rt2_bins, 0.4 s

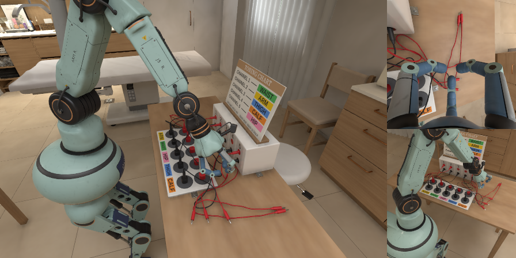R 424 -295 134, 40 -34 -85, -55 -83 7, 21, tips 0 -18 133, 16 9 132, -16 10 133. Base. Camera 232 -704 612, 18 80 -57, 97 -24 -2

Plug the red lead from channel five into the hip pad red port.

0 111 100 85 136 162 52 217 128 128 128 128 128 128 128 128 128 128 128 128
